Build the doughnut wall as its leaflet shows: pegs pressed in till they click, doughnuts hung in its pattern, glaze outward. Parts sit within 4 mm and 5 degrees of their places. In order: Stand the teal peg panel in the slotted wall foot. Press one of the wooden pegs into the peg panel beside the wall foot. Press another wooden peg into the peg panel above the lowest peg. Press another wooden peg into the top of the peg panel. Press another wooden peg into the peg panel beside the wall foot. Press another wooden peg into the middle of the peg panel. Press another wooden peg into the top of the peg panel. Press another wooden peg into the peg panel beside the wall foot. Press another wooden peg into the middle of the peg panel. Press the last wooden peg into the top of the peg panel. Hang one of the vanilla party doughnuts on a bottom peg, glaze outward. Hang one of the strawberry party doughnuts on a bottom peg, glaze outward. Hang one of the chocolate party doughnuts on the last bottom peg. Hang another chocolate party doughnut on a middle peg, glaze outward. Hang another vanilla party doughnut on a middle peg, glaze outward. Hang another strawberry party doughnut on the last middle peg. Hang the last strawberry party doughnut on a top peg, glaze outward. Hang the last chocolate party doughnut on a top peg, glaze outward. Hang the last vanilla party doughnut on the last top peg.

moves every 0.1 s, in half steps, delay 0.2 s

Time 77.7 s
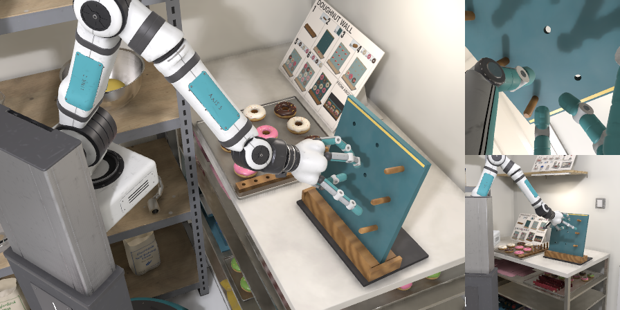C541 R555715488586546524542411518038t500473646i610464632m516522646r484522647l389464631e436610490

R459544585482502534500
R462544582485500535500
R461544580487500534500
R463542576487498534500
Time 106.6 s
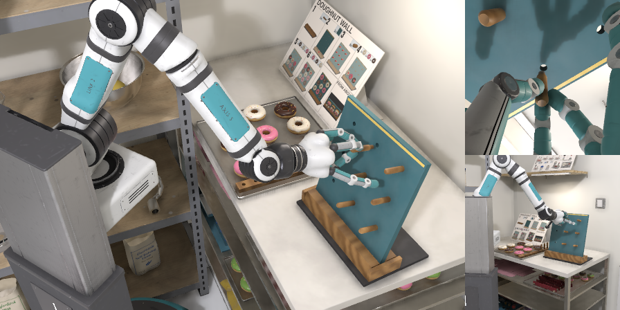C541 R560707494588523542521403510007t500489646i589471645m506509646r493510646l410471645e444613486

R511502512500498500500
R511502508
R510502506
R510500506
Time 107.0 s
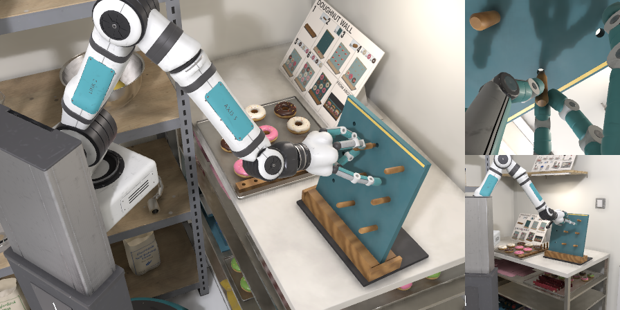C541 R563707496587523544521403510007t500489646i589471645m506509646r493510646l410471645e445614486

R509500504
R510502506
R514502509
R515502510
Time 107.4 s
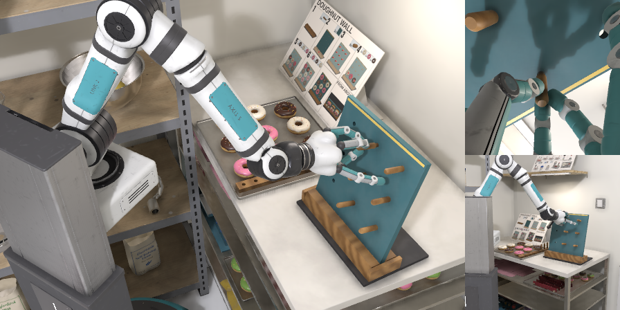C541 R565707496587523543521403510007t500489646i589471645m506509646r493510646l410471645e447615486

R514502509
R516504509
R515504508
hold
